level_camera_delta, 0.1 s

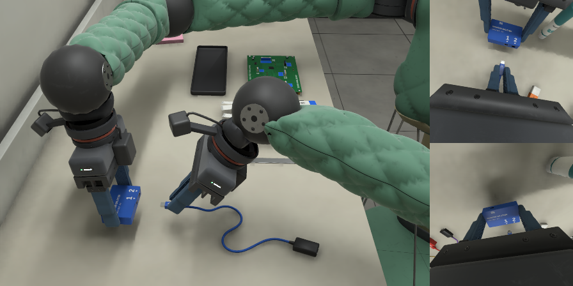R -148 506 542, 13 99 -1, 9 0 100, 69. L -57 505 540, -59 81 5, 9 0 100, 10. Camera 560, 0 59 81, 100 0 0

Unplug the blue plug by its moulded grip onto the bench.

R496522502500501501490 L499523501500501501490
